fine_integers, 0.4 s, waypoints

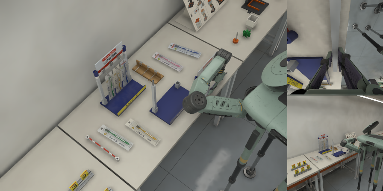R 503 33 48, -4 37 -93, -99 -14 -1, 15. Base. Camera -145 944 1611, 47 -31 -83, -63 -77 -6
50338,3285,4847,-21591,18724,4068,1527,0,0,0

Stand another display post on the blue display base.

50219,2435,5777,-21507,18699,3053,22,0,0,0
